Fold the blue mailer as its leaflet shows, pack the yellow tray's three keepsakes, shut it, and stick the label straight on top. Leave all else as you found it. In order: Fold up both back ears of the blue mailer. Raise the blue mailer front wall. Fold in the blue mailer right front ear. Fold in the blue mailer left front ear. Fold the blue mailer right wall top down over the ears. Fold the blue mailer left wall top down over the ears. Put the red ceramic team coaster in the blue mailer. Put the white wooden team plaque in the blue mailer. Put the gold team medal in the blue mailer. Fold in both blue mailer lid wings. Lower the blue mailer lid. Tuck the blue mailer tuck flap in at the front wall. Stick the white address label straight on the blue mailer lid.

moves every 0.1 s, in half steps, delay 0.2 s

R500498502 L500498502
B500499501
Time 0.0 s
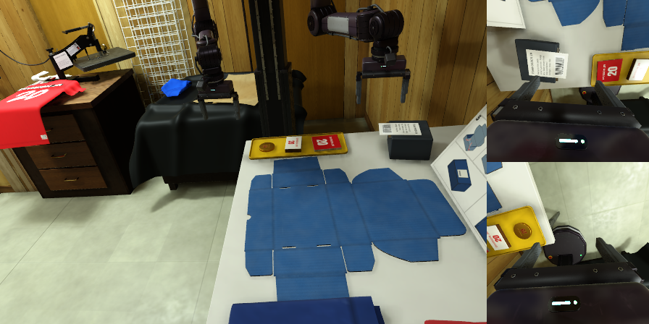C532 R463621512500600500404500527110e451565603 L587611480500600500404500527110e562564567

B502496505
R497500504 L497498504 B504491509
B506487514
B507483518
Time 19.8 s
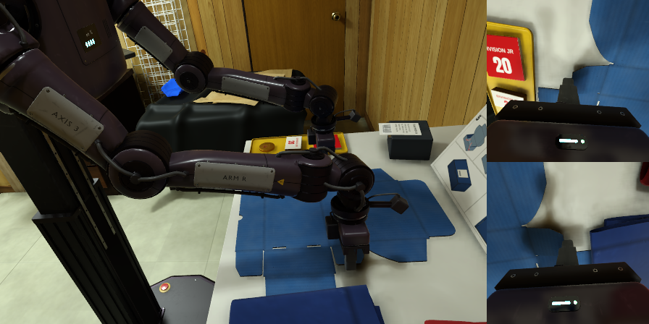C532 R533645364500599488493488401000e447566362 L539645460501599512494512401000e454566474

R455482529 L451480477
R460482530 L457484476
R468490523 L465492482
R480510499 L479510505
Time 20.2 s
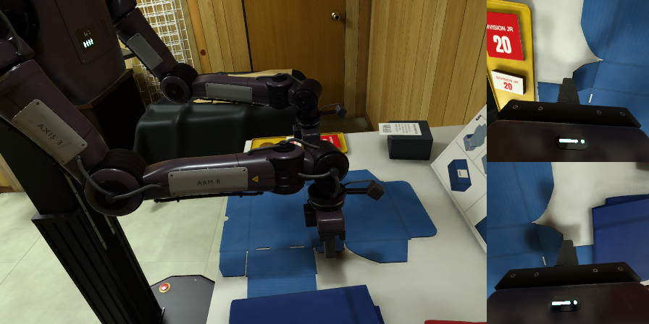C532 R524639368501599488493488401000e435573361 L529639457502599511494512401000e443573476

R488530476 L491530527
R491542470 L497542532
R494542475 L498542526
R494534487 L498534514
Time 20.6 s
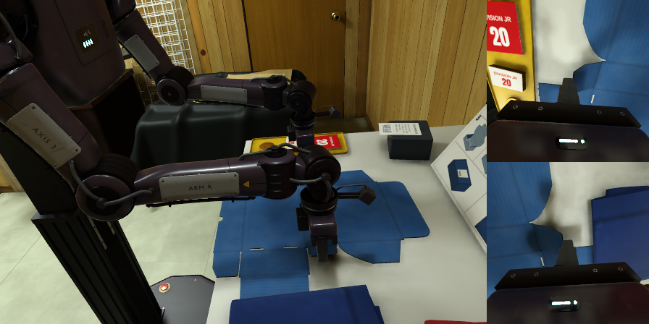C532 R520642365500599489494489401000e431575360 L526642460501599511493511401000e439574477

R494522497 L497522504
R497506508 L495506491
R499490516 L495492483
R501476518 L497478481
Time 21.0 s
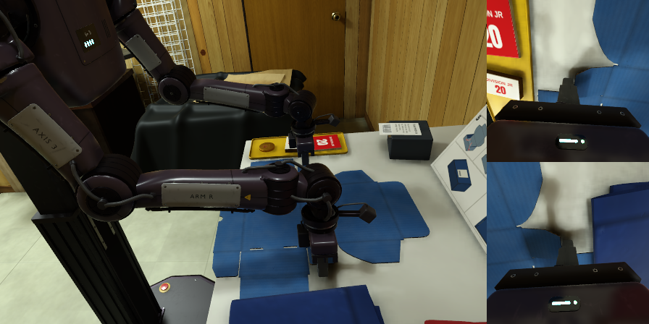C532 R520649363500599490494490401000e431575360 L526649462501599510493510401000e440574478

R500470524 L496470475
R501468529 L495468471
R501470533 L495472469
R502474537 L496476465
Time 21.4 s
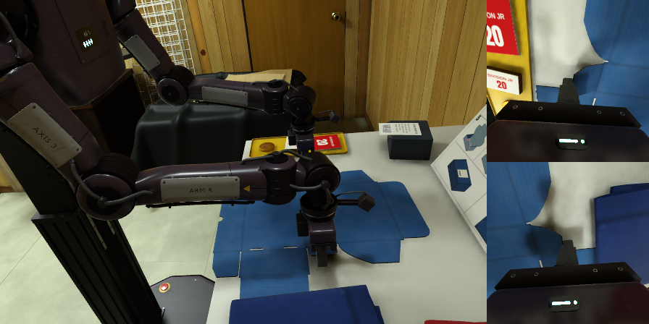C532 R520644367500599489494489401000e431575360 L526643459501599511493511401000e439574477

R502478539 L494478462
R502484539 L495484461
R502490539502500498500 L495490461498500500500
R501496543509500493500 L495496459491500494500
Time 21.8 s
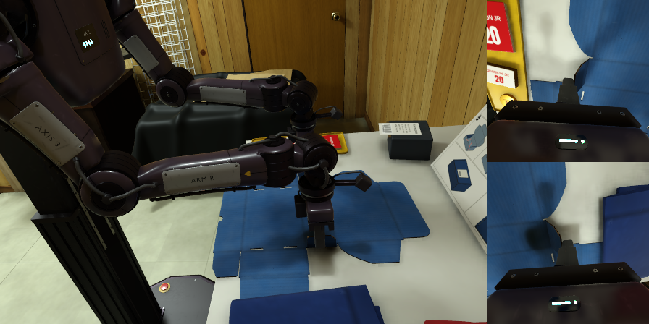C532 R521638374500599489494489401000e432574362 L526638451501599510493510401000e439574475

R500502545516500491500 L495502459481500491500
R499508540520500487500 L493508460477500490500
R500512538520498487500 L494512462479502490500
R500520535518498487500e484504520 L496520465479502490500
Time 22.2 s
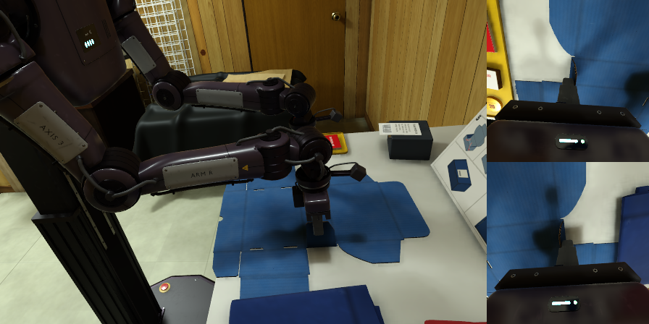C532 R522638384505600498493498400000e430575366 L525638442506600501494501400000e437575471

R503526533518498487500e485504518 L497526467479502490500e486504487
R499532528520498487500e484502522 L497532471479502490500e487504492
R500532522518498489500 L495532479479504490500
R498520512511498494500 L496518489
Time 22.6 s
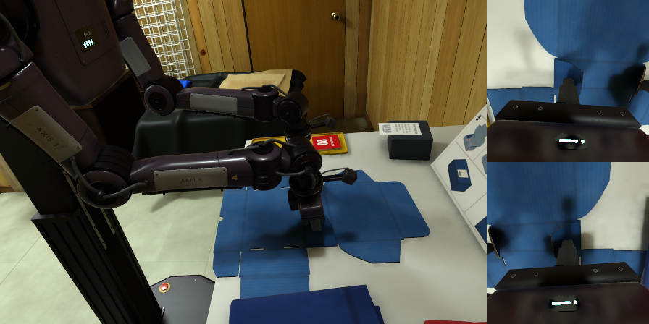C532 R522643391515598513496514401000e425577371 L525643435513598485492486401000e432577468

R497504504
hold
hold
hold
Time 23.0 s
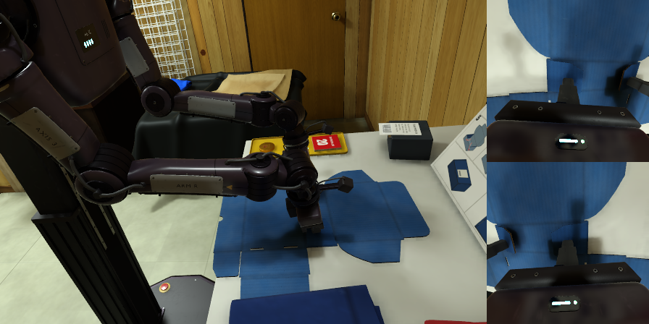C532 R522647393518596520497521402000e423577374 L524647432516596478490479403000e430577466

hold
R500500500 L502500500
R500502500
hold
hold
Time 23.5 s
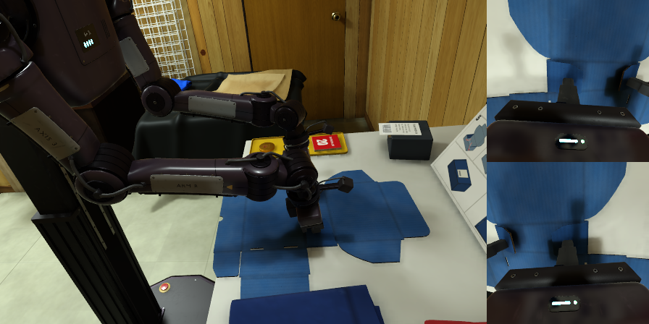C532 R522647393518596520497521402000e423577374 L525647432516596478490479403000e430577466

R498492498498500500500 L499494504
R496464487494500501500 L497464516506498501500
R487438480487498502500 L494438525512502502540
R458448483481480495500 L485452516516522501540
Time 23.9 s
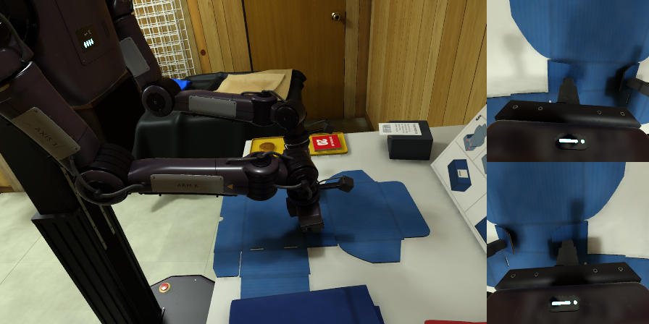C532 R522646393518597519497520402000e423577374 L525645433515596479490480403000e430577466

R429476490476460488500 L475482502518544499540
R414488495474450485500 L471496493521554497540
R413488497474448485500 L471498493521556497540
R415488498474446485500 L471498493518556499528
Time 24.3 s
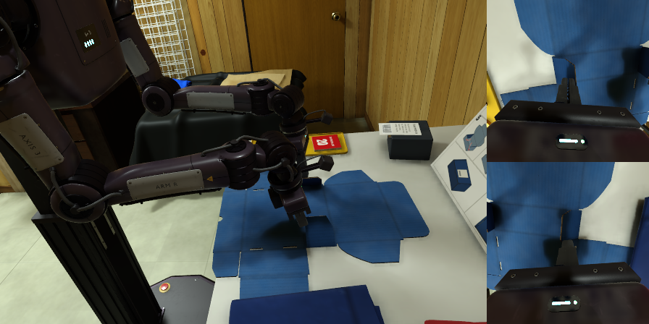C532 R512637389521597507517504402000e414580367 L522638436512599488469493405009e429577469

R417492500474446487500 L473500493518556499500
R414502516475446490500 L477506492514556500500
R411512532477446492500 L479512490507556505500
R410516537477446494500 L481516491503558507500
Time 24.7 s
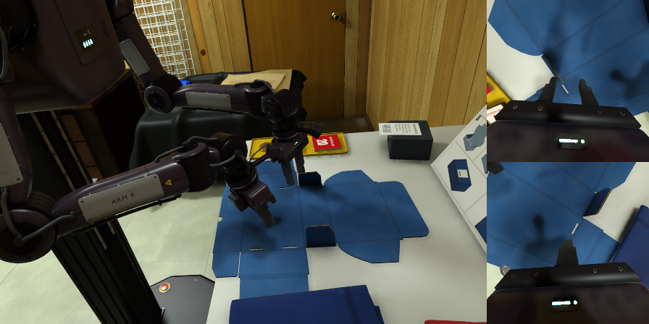C532 R493634390531595498554481418000e400578345 L516638434511599498431506428044e430578474

R412518540479446494500 L481518491503558507500
R414518538480448497500e559466451 L483518493503554507500
R417516537480450497500e559476478 L483516493503552507500
R417516537481450495500e568482495 L483516493503550505500
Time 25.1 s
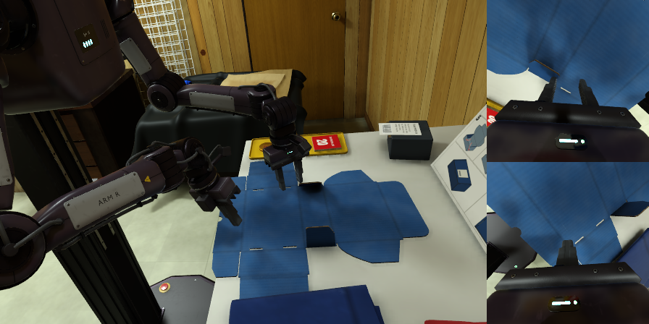C532 R474638397537593496580466451000e409568323 L512642432505600498407504464044e433577474

R419516537481452495500e577486515 L483516493501550504500
R432528527484462497500e556498526 L487520496501540504500
R465550512492480499500 L494526499502518502500
R487554504 L496530501
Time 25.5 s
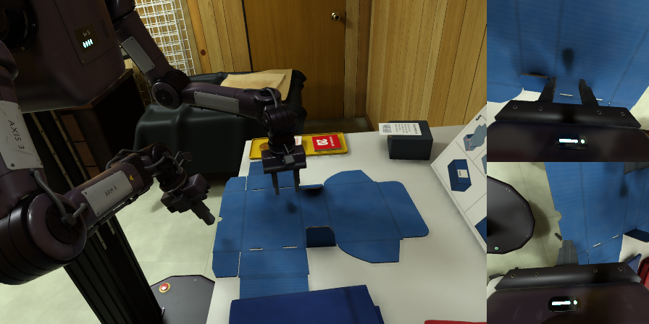C532 R457642405542591498590458489000e425563322 L508646430500600499400500502044e437575474

R494528501 L493526503500500500500
L491518505
L493512503
hold
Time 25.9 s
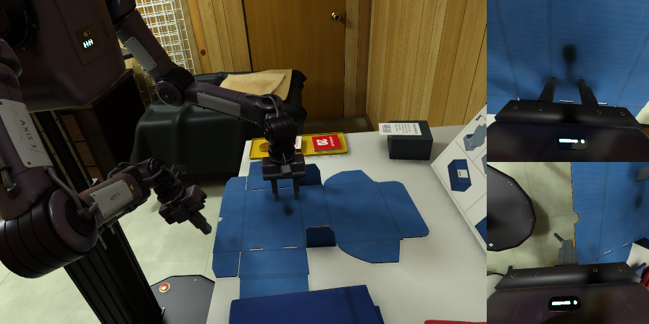C532 R454650405542591498590458494000e427565326 L508651430500600500400500507044e439574476

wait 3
R500498502
R502498502
hold
R500500502
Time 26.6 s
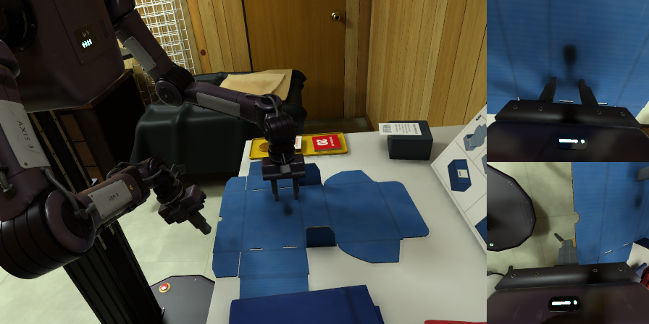C532 R454650405542591498590458494000e426566326 L508651430500600500400500507044e439574476

hold
hold
R511474486499500508540
R523448471500500514540
R533454459500500514540
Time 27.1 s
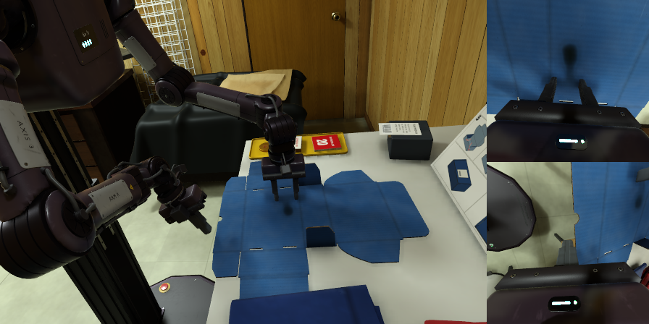C532 R454650406542591498590458494000e426566326 L508651430500600500400500507044e439574476

R540476454500500512540
R547490453500500510540
R551492452500500510540
R553490448500500510540
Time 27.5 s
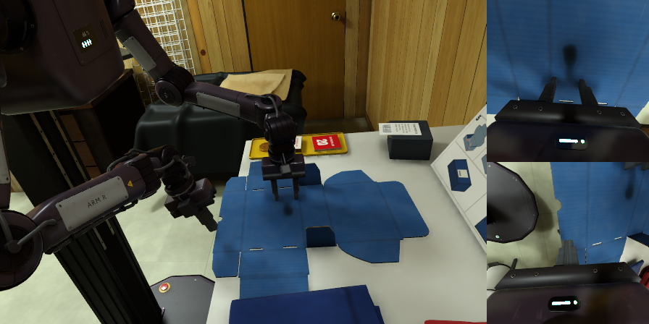C532 R461642398532595498594468494006e408566319 L508651430500600500400500507044e439574476

R556492443500502510540e452532567
R565494438500502512531e478540592
R574496435500502514500
R578500434499500516500
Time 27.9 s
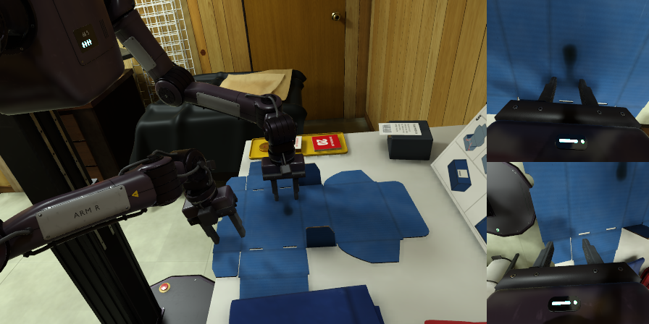C532 R473640386524597499597476494064e393572330 L508651430500600500400500507044e439574476

R584500437499500516500
R583502441501500516500
R581504441502500514500
R571520443500500514500
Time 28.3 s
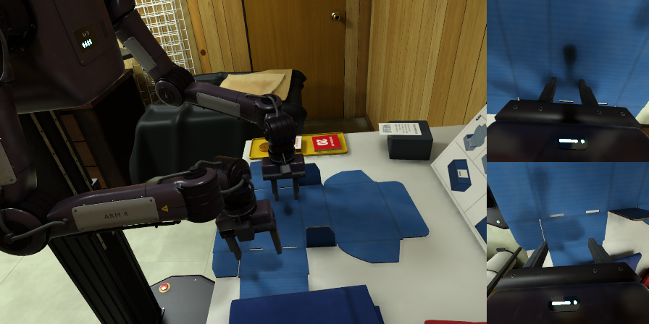C532 R490641372512599499599488494080e400580352 L508651430500600500400500507044e439574476

R558542445500500512500
R533538451499502508500
R508516463
R499504471
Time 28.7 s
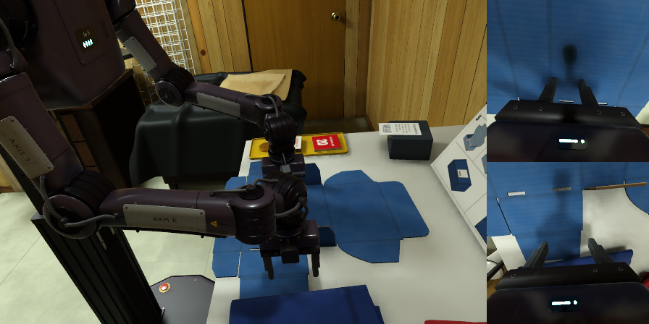C532 R506646360500600501600500494080e422577354 L508651430500600500400500507044e439574476

R496500473
R496500473
R498500475
R497498479
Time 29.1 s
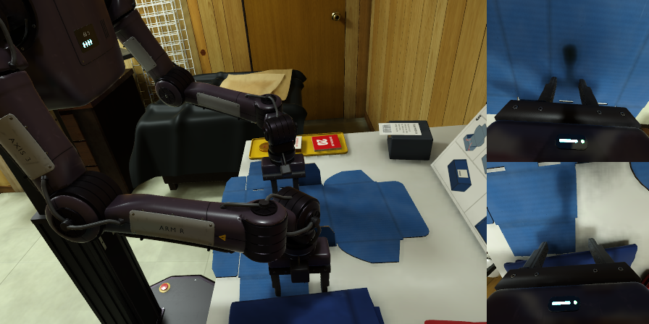C532 R507649353499600500600501494080e424576351 L508651430500600500400500507044e439574476

R498498486
R497490504498500498500
R494478521
R490466533501500496500
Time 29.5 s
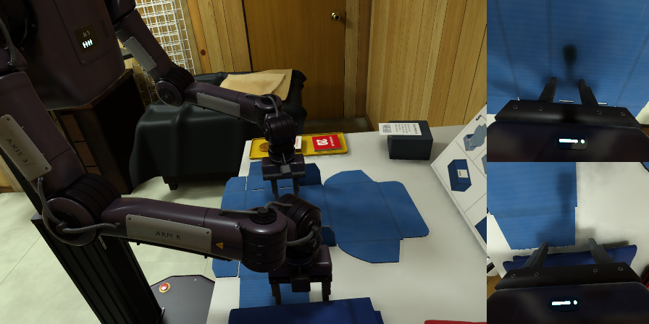C532 R507649349499600500600501494080e424576349 L508651430500600500400500507044e439574476

R489462531501500494500
R491472517
hold
hold
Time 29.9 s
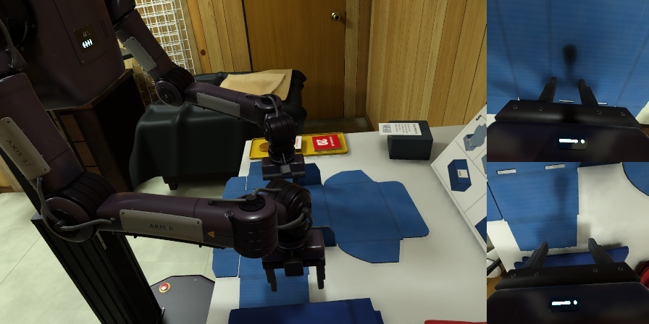C532 R505642354503600500600497494080e420578354 L508651430500600500400500507044e439574476

hold
R500500502498500500500
R488498512498500498460
R461498536499500492460
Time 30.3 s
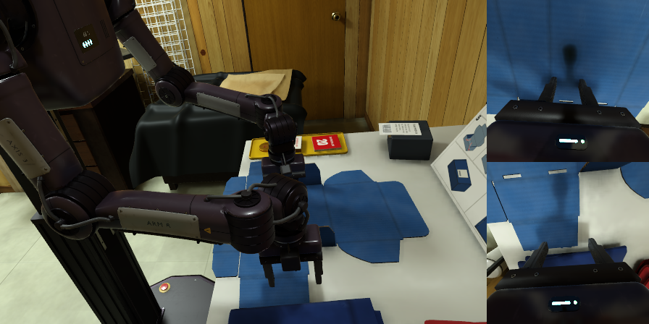C532 R505641354503600500600497494080e419578355 L508651430500600500400500507044e439574476

R440496557498500487460
R432496564498500486500
R434496564500500486460
R434498566500500486460
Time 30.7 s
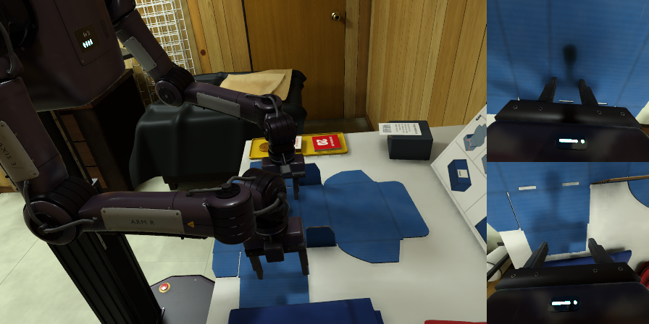C532 R497641361509600499599491494075e408580354 L508651430500600500400500507044e439574476

R434498566498500486460
R434498566498500486460
R436500566500500486500
R438506565500500488500e521462422
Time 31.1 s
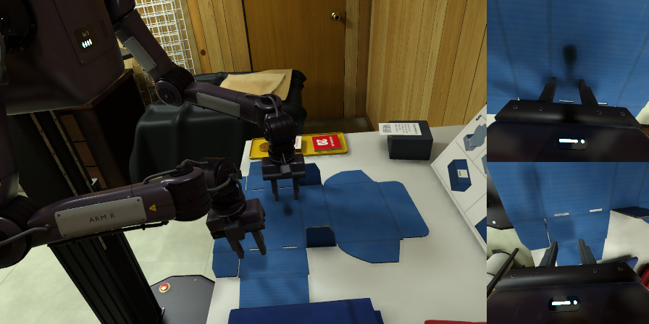C532 R482640376520598498598480494040e393576340 L508651430500600500400500507044e439574476

R443510563500500488500e538470444
R445510562500500488500e553480462
R446510558500500488500e564490482
R446510556500500488500e570502506
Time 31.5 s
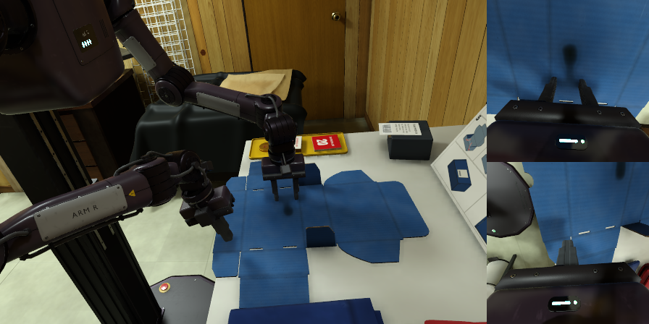C532 R469641390530595497595470494000e398568322 L508651430500600500400500507044e439574476

R446510556498500487500e572514531
R451516548498500487500e555520546
R471536528
R488544508
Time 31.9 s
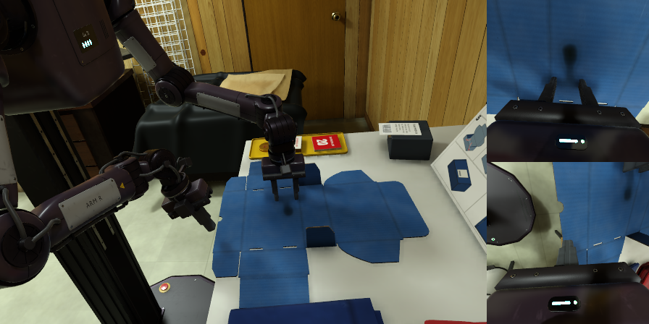C532 R457643402539592497592461494000e413568323 L508651430500600500400500507044e439574476

R496526501
R498508500
hold
hold
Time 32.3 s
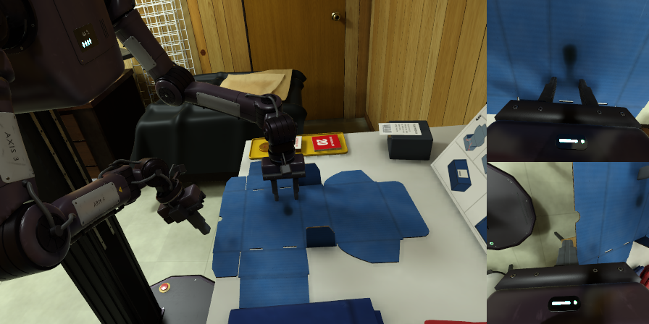C532 R454650405542591496590458494000e413571329 L508651430500600500400500507044e439574476

R508520501502498500500
R518542501
R522540500
R525522498
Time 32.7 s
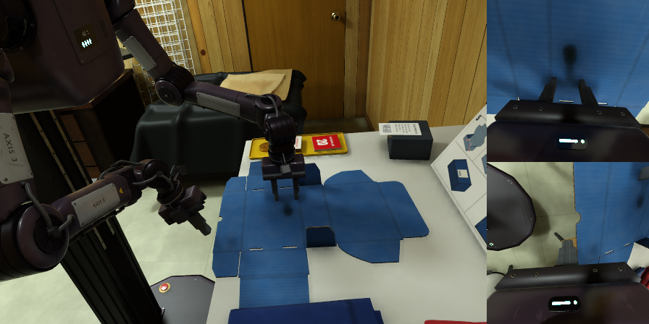C532 R455652405542591497590458494000e412571329 L508651430500600500400500507044e439574476

R518494499
R508468499
R508456499
R514456500
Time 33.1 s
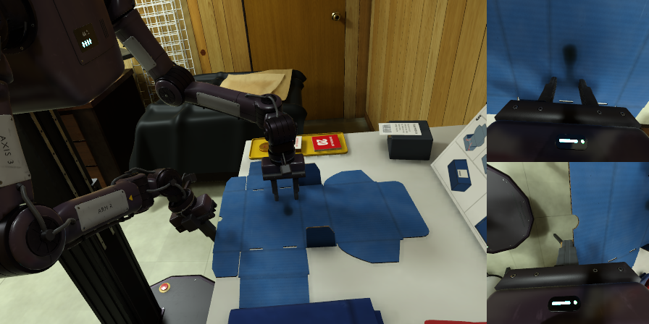C532 R459657405542591497591458495000e410572330 L508651430500600500400500507044e439574476

R520456501
R528454501
R535458500
R540464501
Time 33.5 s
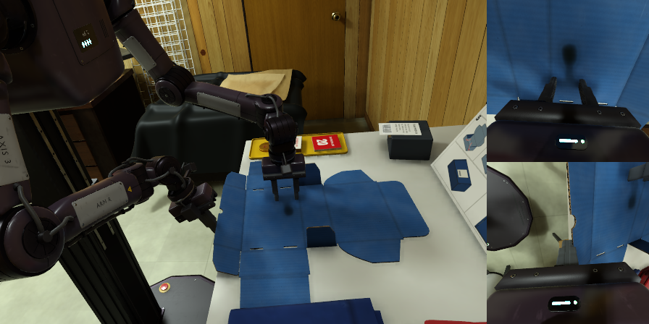C532 R462648404541591497591459495000e412570327 L508651430500600500400500507044e439574476

R542470503501500504500
R542476503502500511500
R542484503503500517500
R544490503502500523500
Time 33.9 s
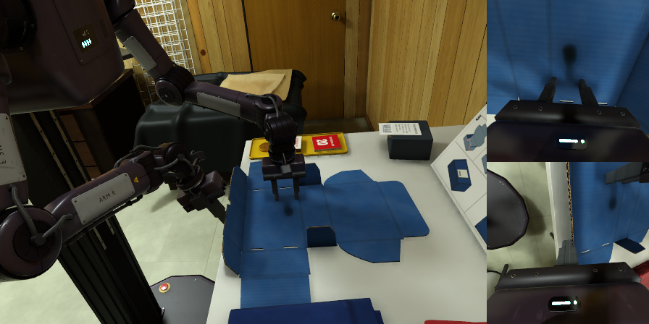C532 R470640404538592497592461495000e407572329 L508651430500600500400500507044e439574476

R544498501502500525500
R542506501502500525500
R538514500504500525500
R533518499504500523500
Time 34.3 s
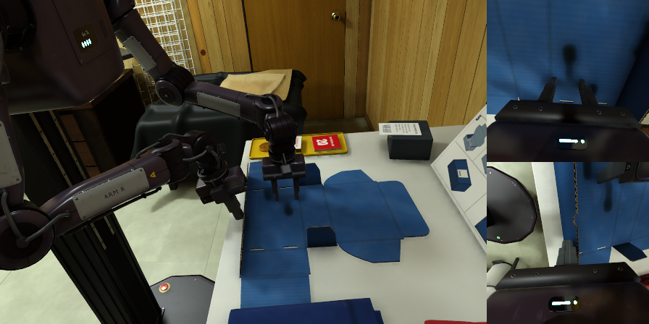C532 R478639403524597498597476494000e399577343 L508651430500600500400500507044e439574476

R518512501502500514500
hold
hold
hold
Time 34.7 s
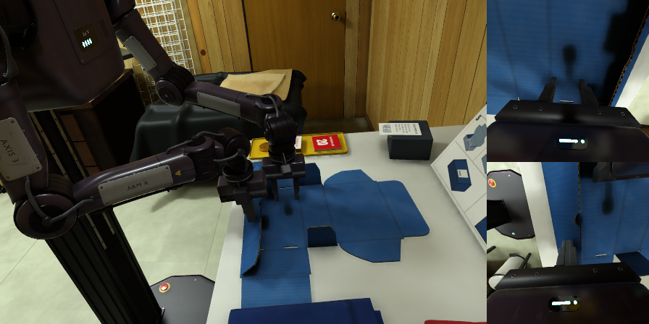C532 R484642403506600500600494494000e402580360 L508651430500600500400500507044e439574476

hold
hold
hold
hold
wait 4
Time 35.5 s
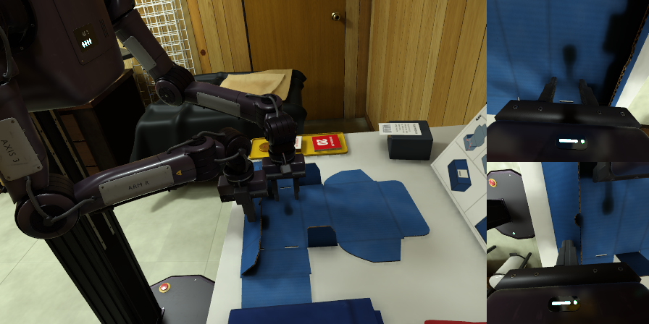C532 R484642403507600500600493494000e402580360 L508651430500600500400500507044e439574476

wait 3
R496498499
R468488486502500502500
R434480469500500502540
R420490446499500496540
R425504428500500490540
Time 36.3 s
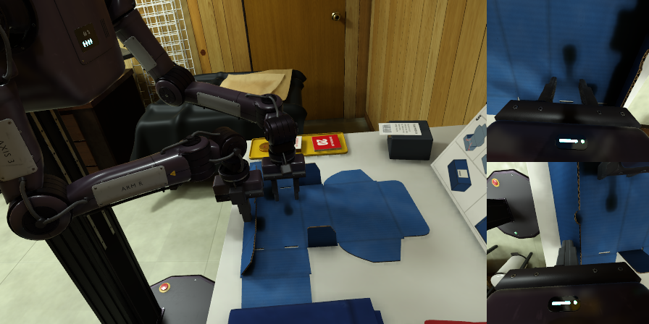C532 R480640401506600500600494494000e399580359 L508651430500600500400500507044e439574476

R434516422500500488540
R445524428498500487540
R465526441499500492540
R491524458
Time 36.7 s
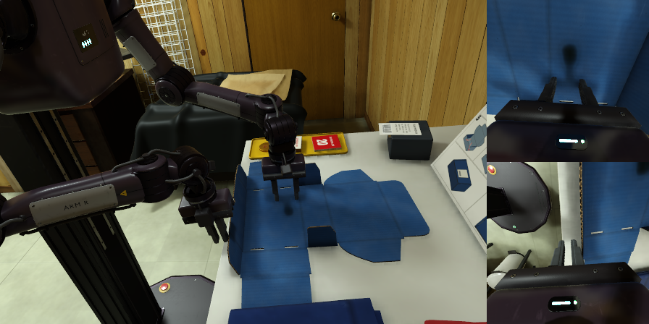C532 R464642385513599500599487494019e379574346 L508651430500600500400500507044e439574476

R520514475
R543504485
R553498499
R553498513
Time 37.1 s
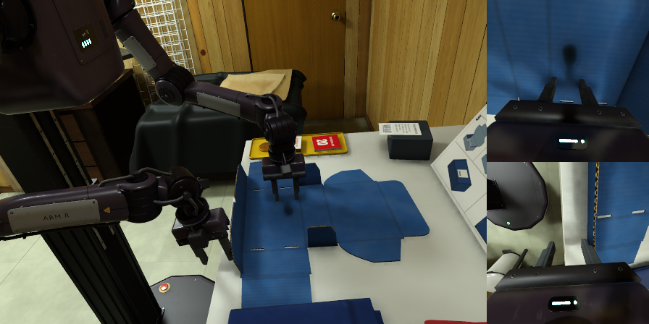C532 R465646377516599500599484494052e373572345 L508651430500600500400500507044e440574476

R546498528498500500500
R538498539
R526500549
R515500553
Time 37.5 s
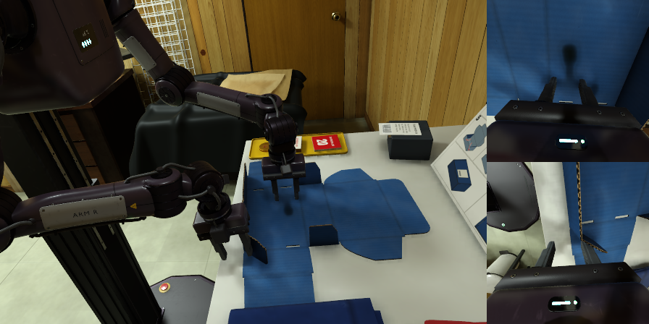C532 R475646380516599499599484493051e383576349 L508651430500600500400500507044e439574476

R502498549
R492498545
R489498543
R491496541
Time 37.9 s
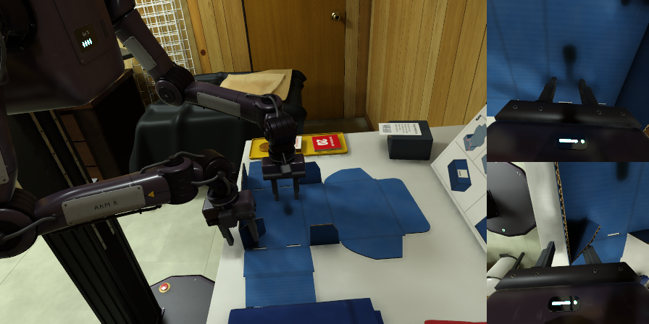C532 R478645390516599499599484494052e390578349 L508651430500600500400500507044e439574476

R496496526
hold
R498500502
R498500502502500500462
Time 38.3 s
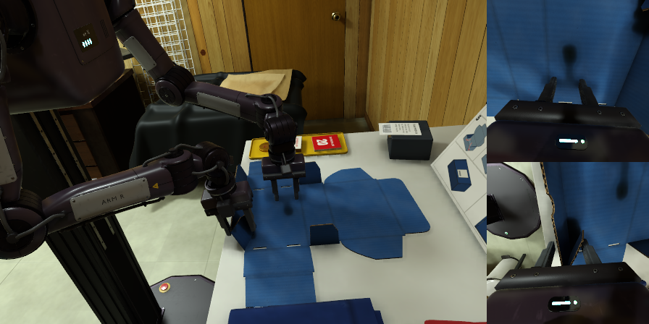C532 R477645397516599499599484494052e394578348 L508651430500600500400500507044e439574476

hold
hold
hold
hold
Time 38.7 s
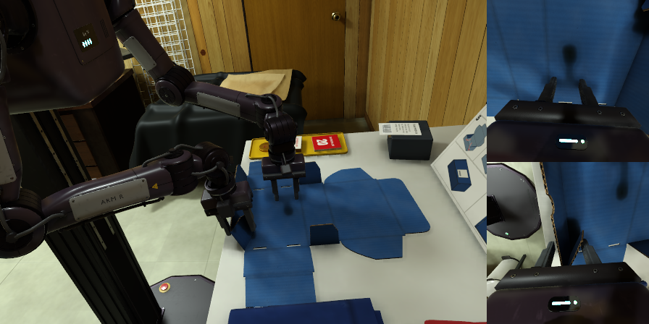C532 R477645397516599500599484494052e393578349 L508651430500600500400500507044e439574476

hold
hold
hold
R498500500498500500521
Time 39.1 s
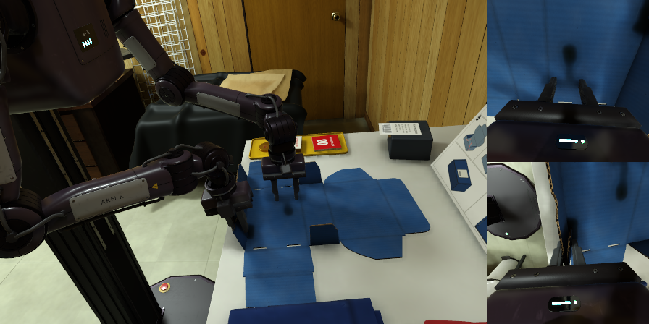C532 R477645397516599500599484494015e393578349 L508651430500600500400500507044e439574476

hold
R498500500500500502500
hold
hold
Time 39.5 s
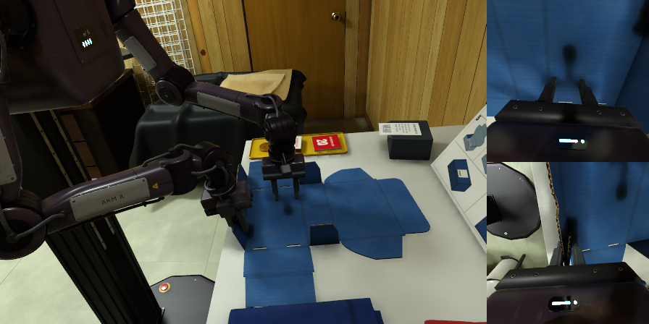C532 R477645397516599499599484494019e394578348 L508651430500600500400500507044e439574476

hold
R499498504
R500496522
R502496545500500502500
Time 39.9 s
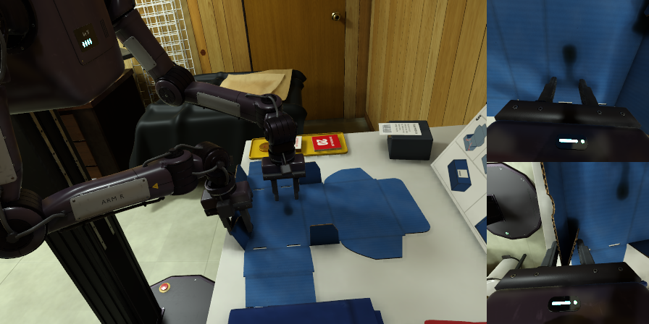C532 R477645397515599499599485494036e393578348 L508651430500600500400500507044e439574476

R501494555
R501494551500500502500
R499496532
R496500511
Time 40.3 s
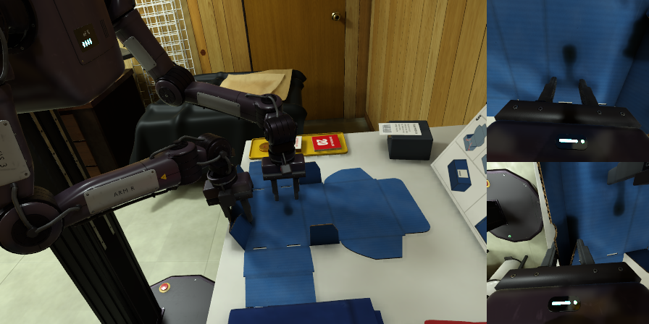C532 R477644407514599499599486494036e398579351 L508651430500600500400500507044e439574476

R496500499
hold
hold
R500500500502500500464
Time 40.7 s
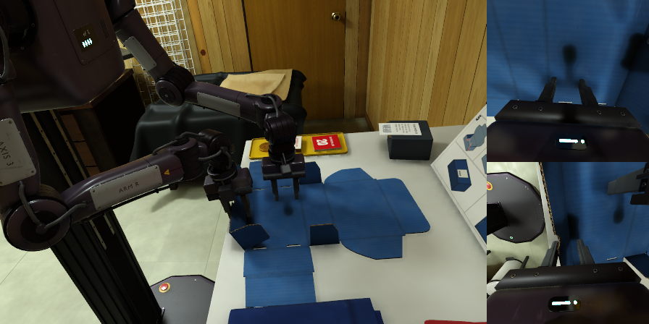C532 R477644409514599499599486494036e400579352 L508651430500600500400500507044e439574476

hold
hold
hold
hold
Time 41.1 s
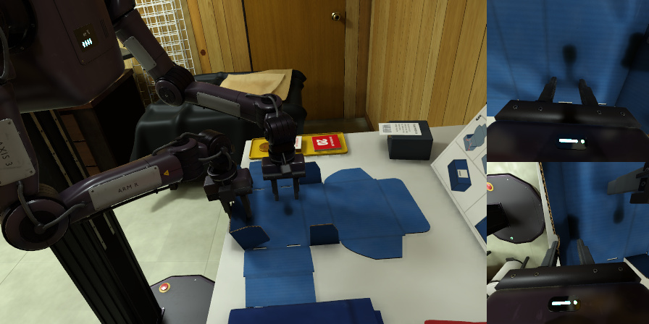C532 R477644409514599500599486494036e400579352 L508651430500600500400500507044e439574476

hold
R498500500
L493512503
hold
